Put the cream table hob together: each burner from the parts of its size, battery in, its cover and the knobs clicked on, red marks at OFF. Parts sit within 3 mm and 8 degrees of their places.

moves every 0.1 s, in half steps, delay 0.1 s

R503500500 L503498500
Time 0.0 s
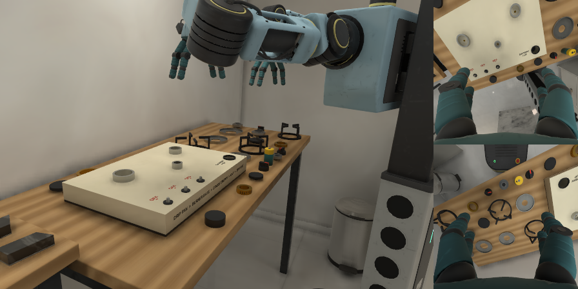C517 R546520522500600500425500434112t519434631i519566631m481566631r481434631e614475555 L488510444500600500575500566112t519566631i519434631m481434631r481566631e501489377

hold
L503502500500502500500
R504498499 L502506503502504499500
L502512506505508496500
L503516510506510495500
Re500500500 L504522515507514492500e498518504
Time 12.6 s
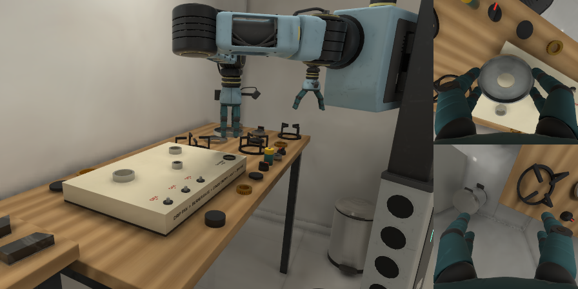C517 R613554614499600500400499501112t519434631i519566631m481566631r481434631e667491561 L510554477499600500502500400081t519549631i519452632m481451631r481549632e488488404

B517506532
B525509547
B532511558
L495502496 B535513565
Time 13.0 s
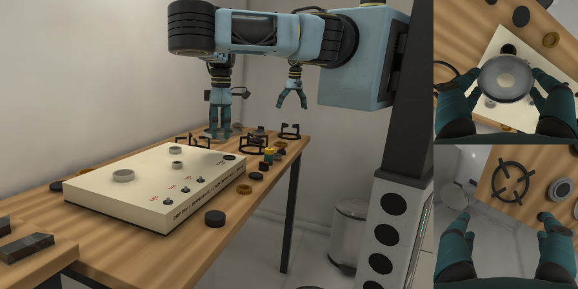C517 R581555618499600500401499488112t519434631i519566631m481566631r481434631e641491572 L497554469499600500515500401081t519549631i519452632m481450631r481549632e485488394

B536514567
B534513565
B530511558
L505496496500502500500 B524509546
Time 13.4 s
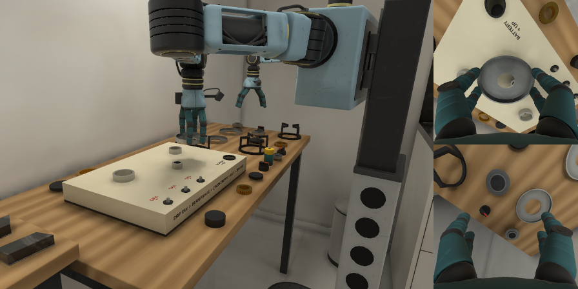C517 R533555616500600500405500469112t519434631i519566631m481566631r481434631e602491582 L480555453500600500534500406081t519549631i519452632m481450631r481549632e483488376

B516506531
B507503514
hold
hold
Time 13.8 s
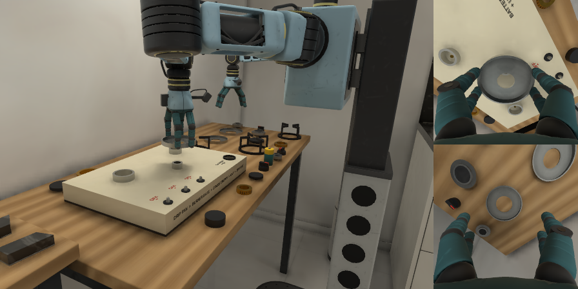C517 R519554613500600500407500464112t519434631i519566631m481566631r481434631e590491584 L476555447500600500539500408081t519549631i519452632m481450631r481549632e483488371

hold
Lt499482500i501529498m501531498r501469498
hold
hold
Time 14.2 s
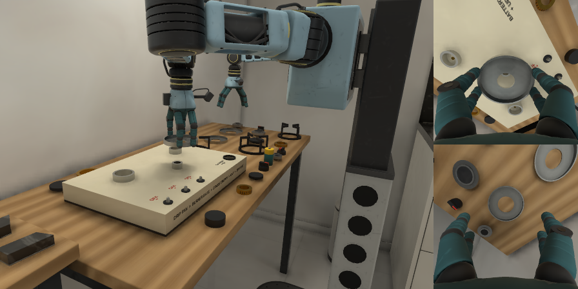C517 R519555613500600500407500464112t519434631i519566631m481566631r481434631e590491584 L476555447500600500538500408081t519549631i519452632m481450631r481549632e483488372

Li501529498m501531498r501469498
Li501529498m501531498r501469498
Li501529498m501531498r501469498
Li501529498m501531498r501469498
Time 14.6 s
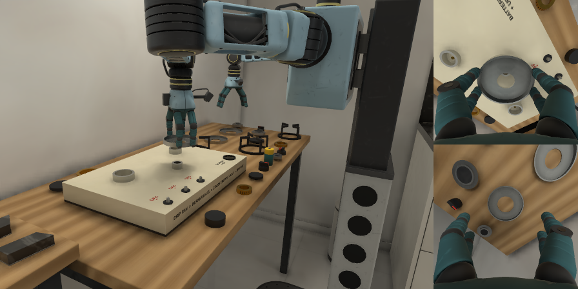C517 R520554613500600500407500464112t519434631i519566631m481566631r481434631e590491584 L476554447500600500539500408081t519549631i519452632m481450631r481549632e483488371

Li501529498m501531498r501469498
Li501529498m501531498r501469498
L503504498i501529498m501531498r501469498
L503520498i501529498m501531498r501469498
L503536498i501529498m501531498r501469498
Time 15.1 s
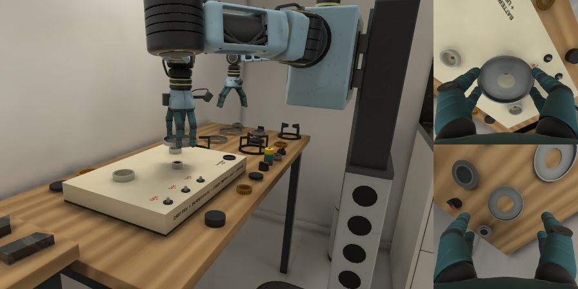C517 R519555613500600500407500464112t519434631i519566631m481566631r481434631e590491584 L476555447500600500539500408081t519549631i519452632m481450631r481549632e483489372

L502546499i501529498m501531498r501469498
L502540499i501529498m501531498r501469498
L503526498i501529498m501531498r501469498
L503510498i501529498m501531498r501469498
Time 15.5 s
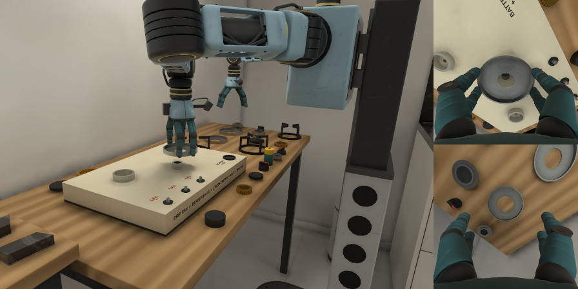C517 R519555613500600500407500464112t519434631i519566631m481566631r481434631e590491584 L476562447500600500539500408081t519549631i519452632m481450631r481549632e483491372

Li501529498m501531498r501469498
Li501529498m501531498r501469498
Li501529498m501531498r501469498
Li501529498m501531498r501469498
Li501529498m501531498r501469498
Li501529498m501531498r501469498
Li501529498m501531498r501469498
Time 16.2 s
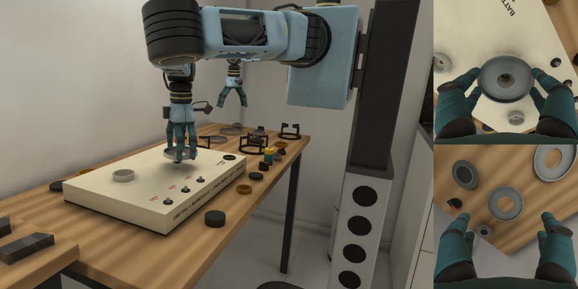C517 R519555613500600500407500464112t519434631i519566631m481566631r481434631e590491584 L476563447500600500539500408081t519549631i519452632m481450631r481549632e483491372

Li502529498m501531498r502469498
Li502529498m502531498r502469498
Li502529498m502531498r502469498
Li502529498m502531498r502469498
Li502529498m502531498r502469498
L495508496i502529498m502531498r502469498
L488518494i502529498m502531498r502469498
L485526494i502529498m502531498r502469498
L491530495i502529498m502531498r502469498
L498530497i502529498m502531498r502469498
